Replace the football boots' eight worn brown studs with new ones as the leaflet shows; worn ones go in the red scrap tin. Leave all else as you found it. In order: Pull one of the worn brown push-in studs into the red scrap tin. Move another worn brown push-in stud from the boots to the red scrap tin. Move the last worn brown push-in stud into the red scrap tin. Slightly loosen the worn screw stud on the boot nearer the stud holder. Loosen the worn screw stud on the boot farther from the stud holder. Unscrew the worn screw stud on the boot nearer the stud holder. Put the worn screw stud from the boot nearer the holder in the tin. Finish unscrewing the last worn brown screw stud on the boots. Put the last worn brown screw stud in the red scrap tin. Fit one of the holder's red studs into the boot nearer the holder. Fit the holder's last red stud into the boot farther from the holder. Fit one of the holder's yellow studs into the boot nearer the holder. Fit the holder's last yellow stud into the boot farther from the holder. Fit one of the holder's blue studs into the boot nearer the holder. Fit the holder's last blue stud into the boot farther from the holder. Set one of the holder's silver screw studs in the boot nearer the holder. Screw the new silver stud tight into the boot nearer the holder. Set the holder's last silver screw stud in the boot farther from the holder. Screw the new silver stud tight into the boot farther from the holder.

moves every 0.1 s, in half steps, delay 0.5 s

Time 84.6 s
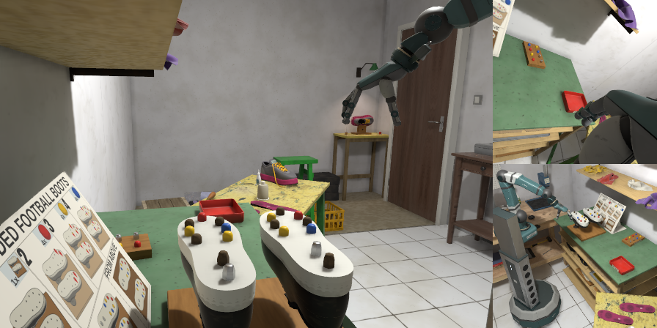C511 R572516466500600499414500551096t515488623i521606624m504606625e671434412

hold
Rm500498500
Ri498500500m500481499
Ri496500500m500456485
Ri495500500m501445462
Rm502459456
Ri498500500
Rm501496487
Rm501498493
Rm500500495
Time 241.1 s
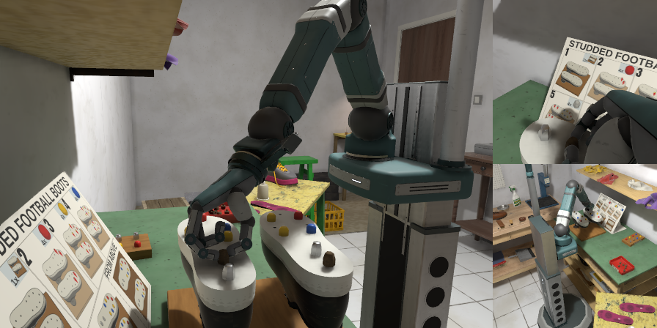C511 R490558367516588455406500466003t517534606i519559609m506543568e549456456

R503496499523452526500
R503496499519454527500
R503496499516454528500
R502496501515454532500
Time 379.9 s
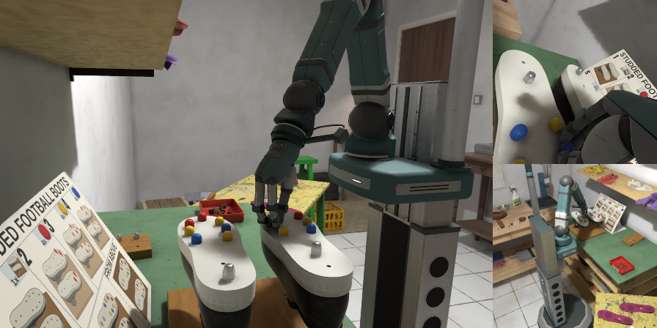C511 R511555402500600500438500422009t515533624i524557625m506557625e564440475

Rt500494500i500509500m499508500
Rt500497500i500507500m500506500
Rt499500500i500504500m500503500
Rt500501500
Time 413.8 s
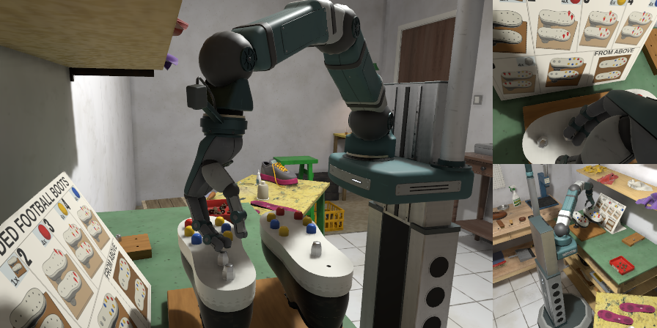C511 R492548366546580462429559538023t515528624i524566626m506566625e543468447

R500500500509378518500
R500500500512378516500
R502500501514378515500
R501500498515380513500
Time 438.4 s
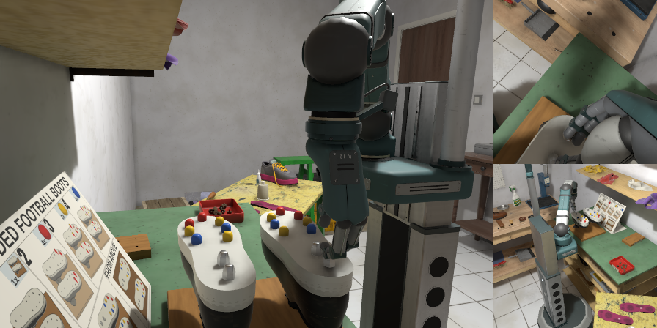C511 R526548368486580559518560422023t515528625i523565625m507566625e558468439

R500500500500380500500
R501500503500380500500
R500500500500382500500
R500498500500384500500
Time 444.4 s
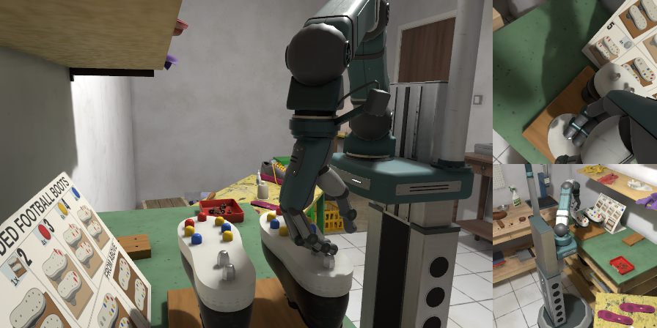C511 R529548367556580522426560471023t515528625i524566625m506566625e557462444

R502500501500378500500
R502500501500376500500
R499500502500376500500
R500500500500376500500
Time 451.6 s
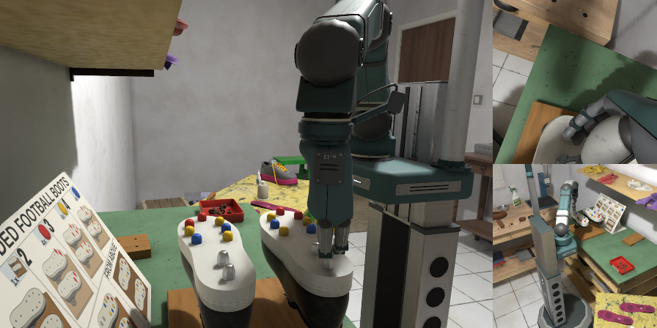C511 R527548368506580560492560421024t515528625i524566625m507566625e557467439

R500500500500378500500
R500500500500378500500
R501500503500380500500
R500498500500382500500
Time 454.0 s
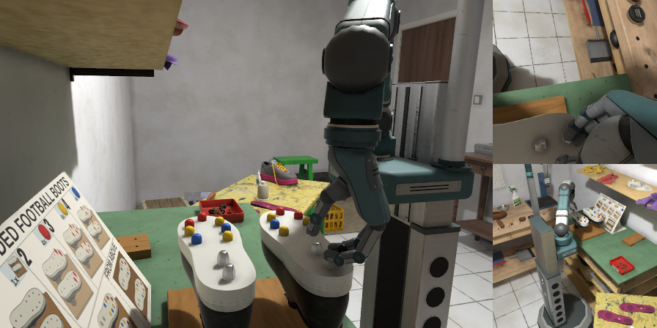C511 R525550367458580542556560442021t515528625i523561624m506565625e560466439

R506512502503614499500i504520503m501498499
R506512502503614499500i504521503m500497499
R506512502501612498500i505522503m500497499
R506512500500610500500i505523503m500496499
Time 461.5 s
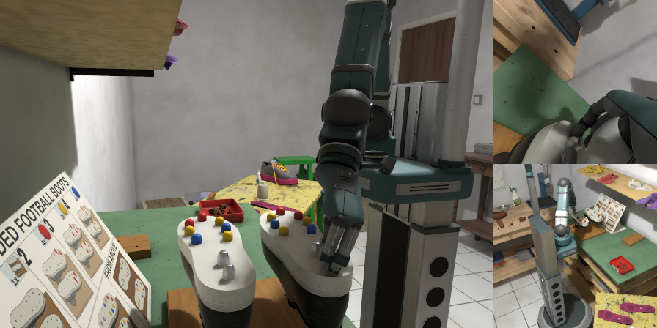C511 R525560366476597503490500401006t518532606i518561608m506543574e564450455

R502500501499510491500t502522487i503478484m500500497
R499500502497524482500t502524485i504476482m500500497
R497502501495534475500m500500497
R497502501492540470500m500500497
R497502501491544470500
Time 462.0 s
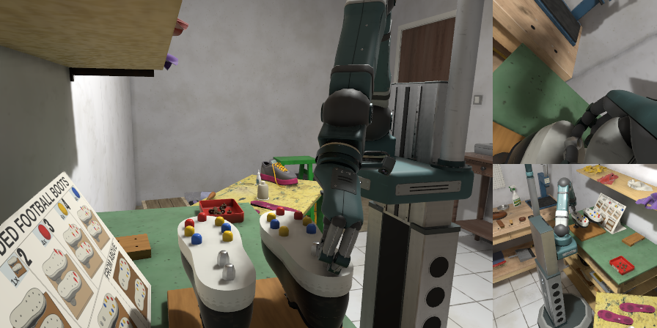C511 R525559366476597502490500401004t519533606i520559608m506543572e564450455

R499504504488544471500m500500497
R499504504486544472500
R499504504484544472500
R498504506481544473500t506524483m500501498
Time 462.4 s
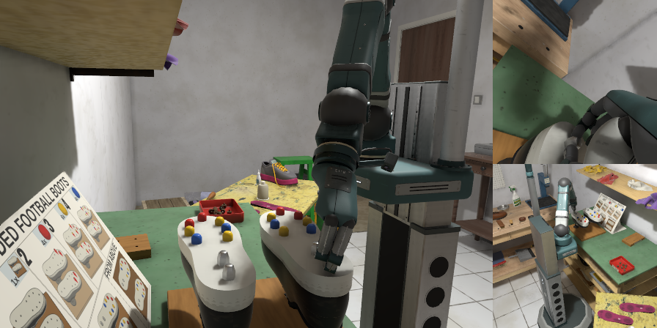C511 R525559366487599503476500403003t518534606i519560608m506544568e564450455

R498504506479544474500
R498504506474542475500
R498502506472540475500
R500502506470538476500
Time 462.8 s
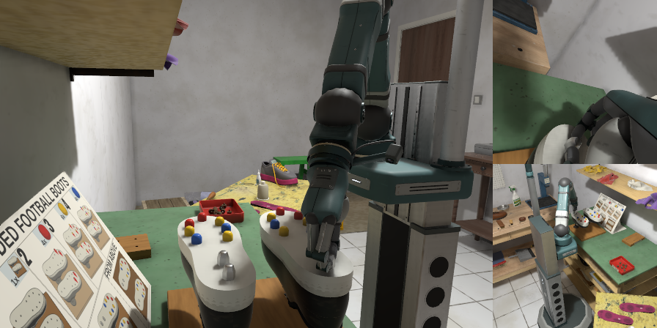C511 R526560366507600495448499415003t515534607i519560609m506544565e563450455

R501502504467536477500
R501502504467532479500
R499500504469524484500t510523484i505475480
R499500502482514490500
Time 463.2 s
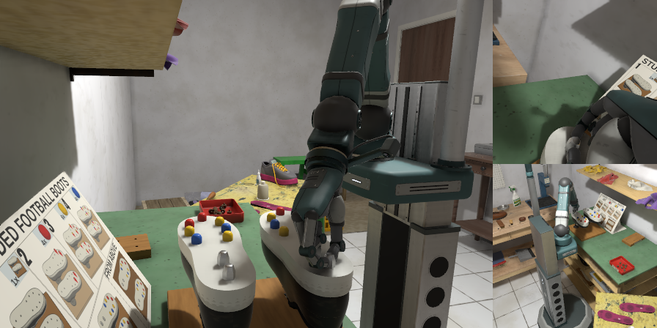C511 R526559366521595475425499434004t513534607i519560609m506545563e563449457

R500498500493506496500
R500498500
Rt511522485
Rt509518489i504479485
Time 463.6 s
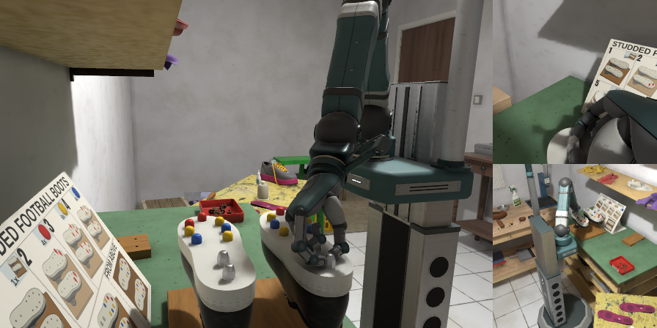C511 R527559365525582449411500455003t512535606i519560610m506545563e562449457

Rt504507496i502491495
Rt500499500i500501500
Rt499497500i499503500
Rt499495500i499505500
Rt502492502i499508499m500499504
Rt503495501i499505499m500499507
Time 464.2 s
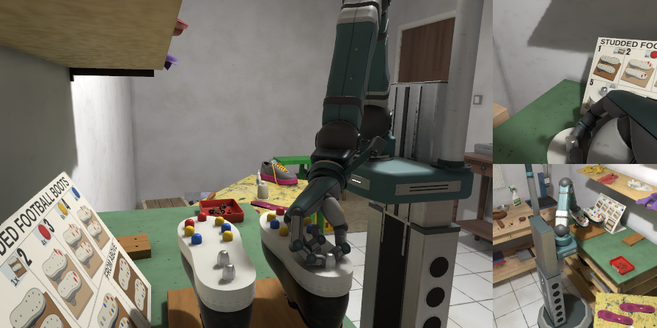C511 R527559366525577441408501461002t513535606i519560609m506545563e562450456

Rt504498501i499502499m500499507
Ri500499499m500500506
R500490500m500500504
R500480500t501500500m500500503
R500468500
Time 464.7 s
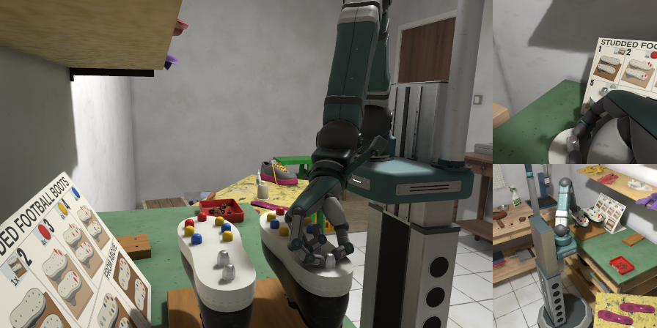C511 R527559365525577441408500461010t512530606i518565609m506544564e562449456

R497462501499500502500
R484462503508494509500t501500499
R468468509518488516500
R451474508526482523500
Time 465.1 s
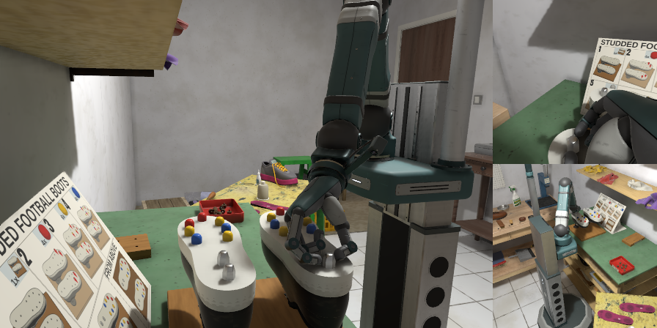C511 R527558365525577441408500461012t516528607i517567608m506543572e562449457

R439480506531476527500
R432488502533472529500
R429496501533472527500
R423500499534470525500
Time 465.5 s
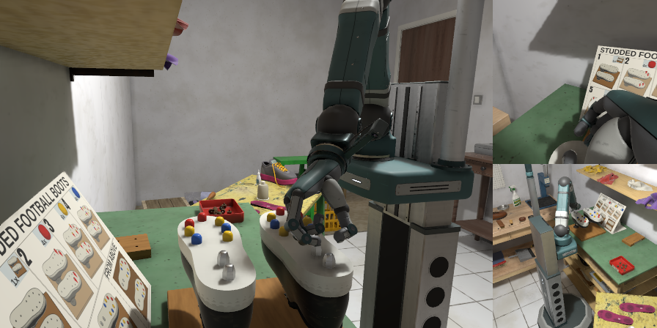C511 R526551366524578443409499460012t517528607i518567608m506543574e564446461

R421502496533470523500
R428502496529472520500
R437502495524474516500
R449502495519480512500
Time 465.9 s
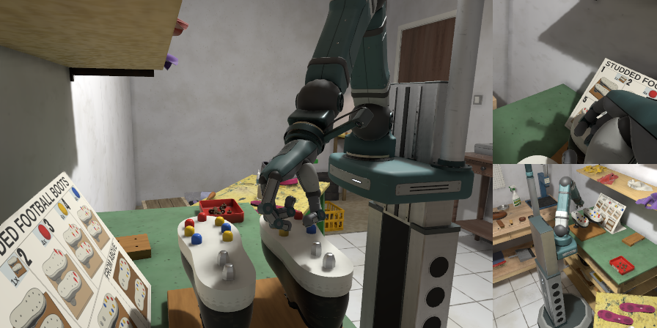C511 R514548368516592464417493445012t517528606i518567608m506543574e562446463

R459502496512486508500
R475500499506492506500
hold
hold
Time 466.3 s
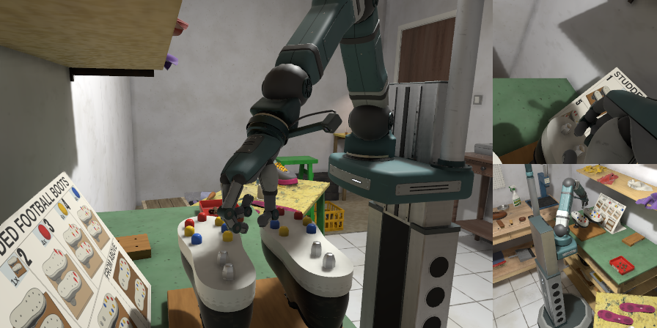C511 R498548368506599489432496427012t517528606i518567608m506543574e555451459

R500498500
R498500499500498500500
R501508498507482513500
R503514497511462524500
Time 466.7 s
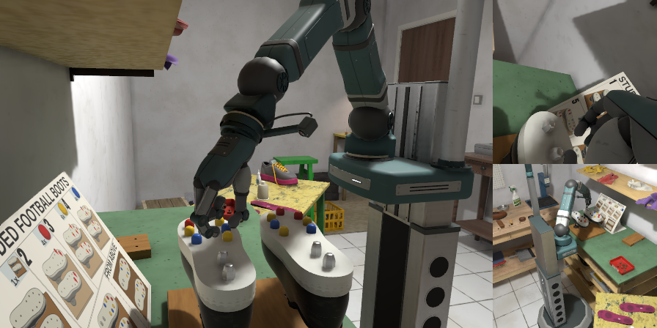C511 R490549367500600500440500420012t517528606i518567608m506543574e551455456

R503520497515452534500
R503522499516450534500
R502528501512468523500
R502532501
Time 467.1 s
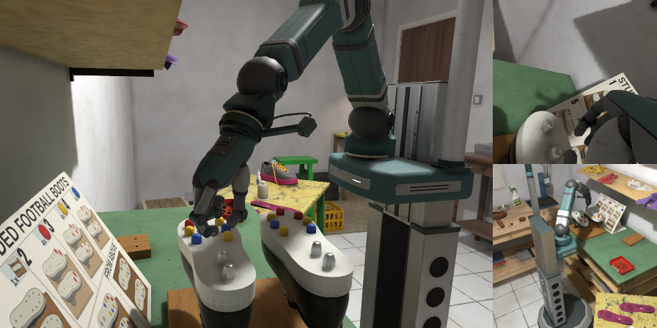C511 R489549367500600500441500419012t517528606i518567608m506543574e550455456

R500534500499498502500
R500528500
R500518500500500500500
hold
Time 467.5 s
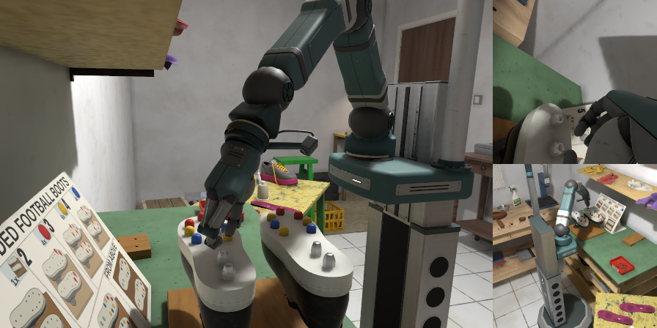C511 R489552367478597507468499405012t517528606i518567608m506543574e551456454

hold
hold
Rt500505500i500495500
hold
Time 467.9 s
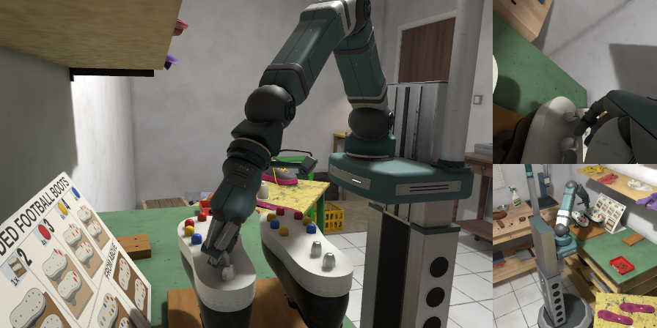C511 R489559367473596507474500404012t517528606i518567608m506543574e550458452

Ri500495500
Rt500501500i501495500
Rt500497500i501495500
Ri501495500
Rt500503499i500497498
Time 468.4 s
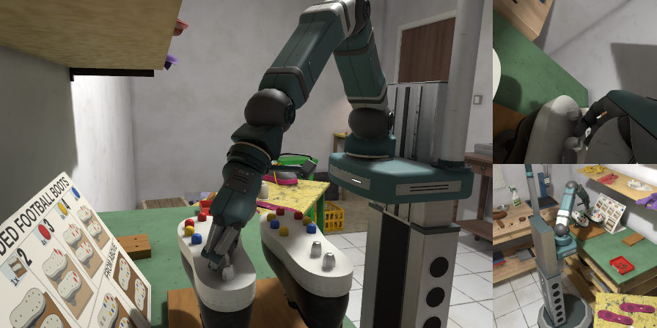C511 R489560367473596507474500404009t517530606i518564608m506543574e549459452

R501500503t501514494i502489492m500500498
Rt503522488i504481486m500500497
Rt503523486i505478483m500500497
R499500502499506496500t503523486i505476483m500500497
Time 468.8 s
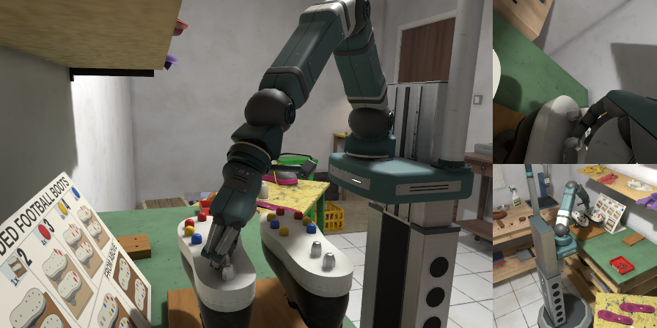C511 R489559367473596507474500404006t517530606i518559608m506543574e549459452

R499500502496516486500t503524485i506476482m500500497
R499502502492528479500m500500497
R499502502489538474500m500500497
R497502503486544471500
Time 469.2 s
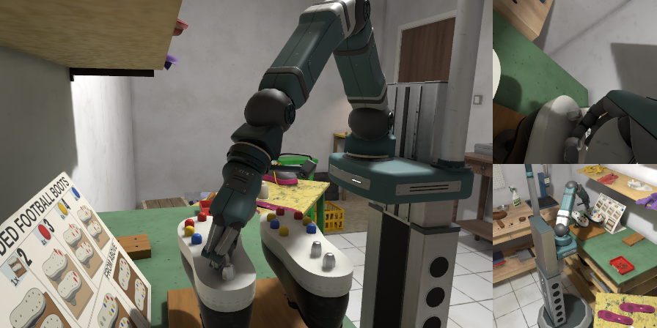C511 R489559367473596507474500404004t518533606i518559608m506543572e549459452

R497504503484546472500m500500497
R499504504481546473500
R498504506479546474500
R498504506476546476500t505524483m500501498
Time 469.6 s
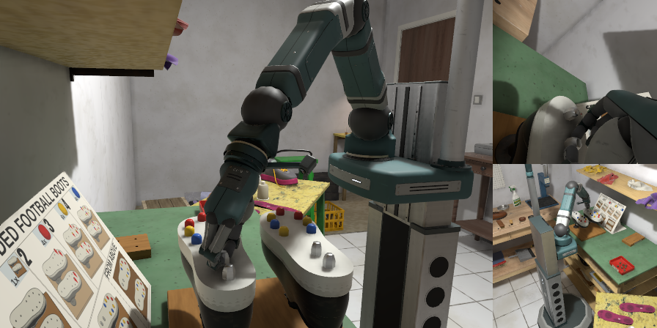C511 R489559367484599506460500408003t518534607i518559609m506543568e549459452

R500504506474546477500
R500504506471544478500
R500504506469542480500
R500504506466542481500
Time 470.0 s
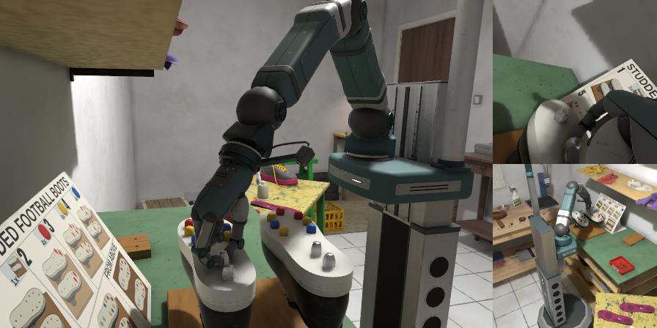C511 R490559367505600495434500425003t515533607i518559609m506543565e548459452

R500502506462540482500
R500502506462534486500
R501500504464528489500
R499500502473520492500
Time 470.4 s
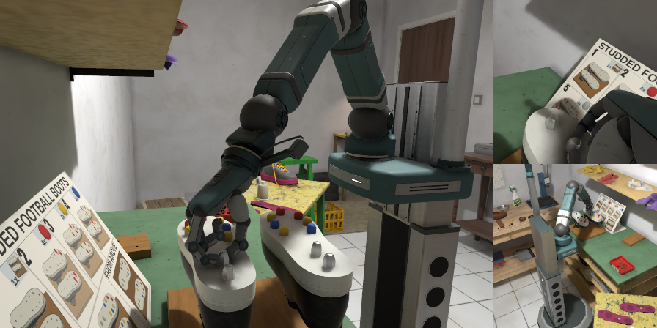C511 R490559367515595473414499450003t512534607i518560609m506544563e548458454

R500500500485510495500t510522485m500501499
R500498500
hold
hold
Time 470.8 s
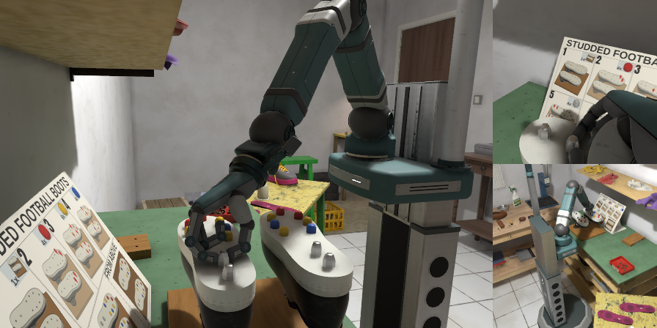C511 R490559367514583446404499474002t512535606i518559609m506544563e549456455

Rt507513493i503484491
Rt500501499i500498499
Rt500498500i500502500
Rt499496500i499504500
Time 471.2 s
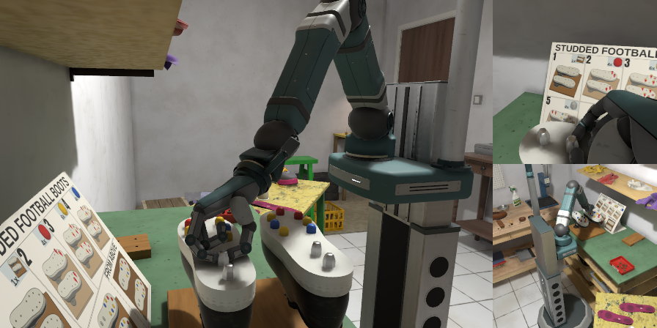C511 R490559367513577437402500480003t511535606i518560609m506545562e548457455

Rt501492501i499508499m500499502
Rt504494501i499507498m500499506
Ri499503499
Rt504499500m500500506
R500496500t503500500m500500506
R500486500i500499500
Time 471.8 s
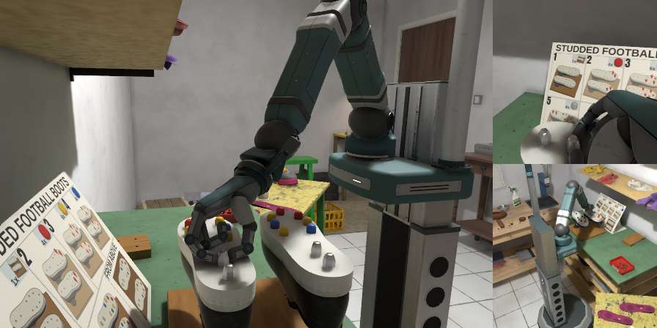C511 R490559366513577437402500480007t511532606i518562609m506545562e548456455

R500474500m500499504
R499464502
R499468502m500500501
R500482500
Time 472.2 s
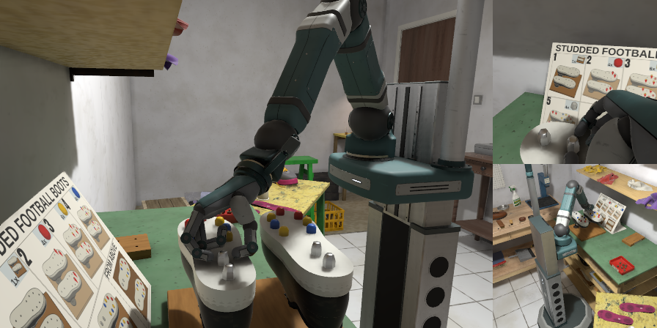C511 R490559366513577437402500480013t516528606i517567608m506544569e548456455

hold
hold
hold
R504492520501500503500t499490501i499510499
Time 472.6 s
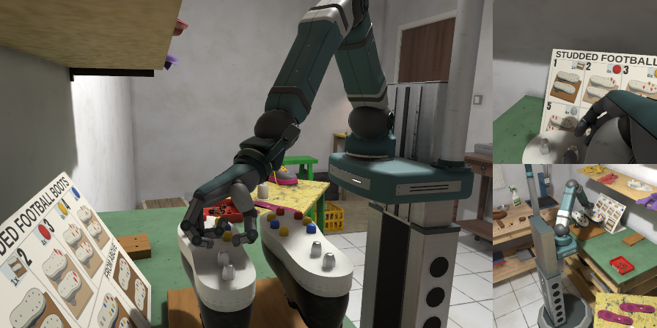C511 R490553366513576437402500480013t517528606i517566608m506543574e550454457

R510484541503498505500t498484509i498520512
R516472562506498506500t499478516i498530518
R520464576508496509500t498470514i499526513
R525456587509496511500t500475507i501514503
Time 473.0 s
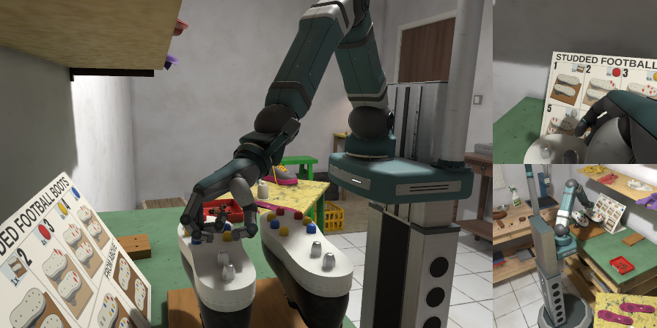C511 R490552366513577437402500480013t517528606i517566608m506544574e551453458

R527452596511494512500i501508498
R528448599513494512500t500494500
R528448599515494513500i500503499
R530448597514494515500
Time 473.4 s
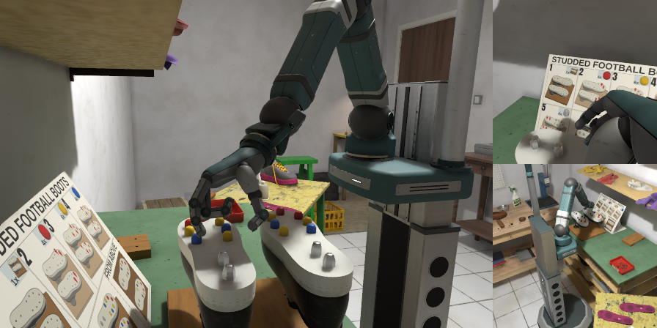C511 R492548376511579439402497479046t516509619i514594625m506544574e553449463

R530446597516492516500
R533444596517492514500
R533446594517492514500
R530454585517492514500
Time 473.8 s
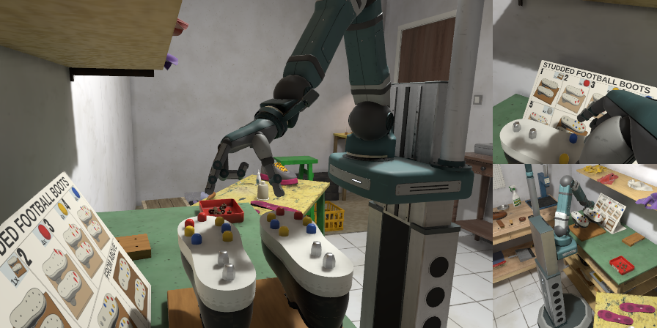C511 R498538395505584446404490475072t515488623i515605624m506544574e563439478

R524462572517494514500
R516474555513494510500
R508484540512496508500
R504492522
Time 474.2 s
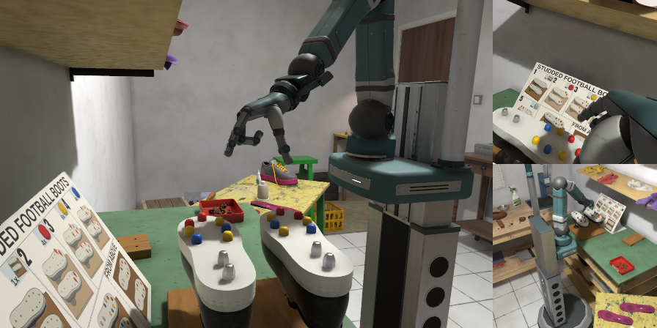C511 R504527415498589455407482469072t515488623i515606624m506544574e579433497

hold
hold
hold
hold
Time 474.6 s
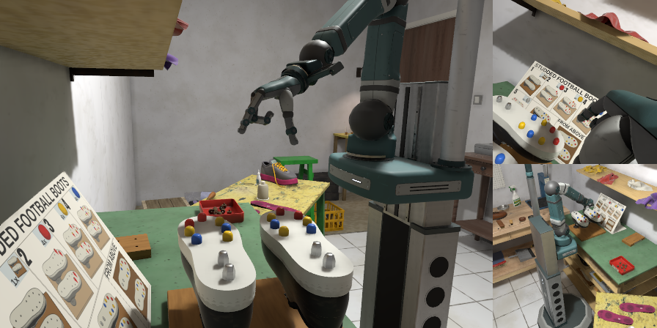C511 R509520430492593464410477463072t515488623i515606624m506544574e595434510

hold
hold
hold
hold
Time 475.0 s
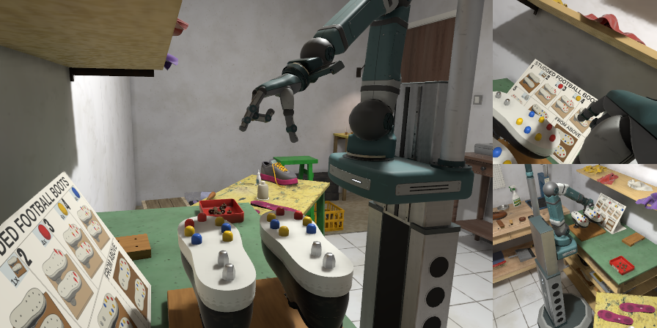C511 R509520431491594466410477462072t515488623i515606624m506544574e597434512

hold
hold
hold
hold
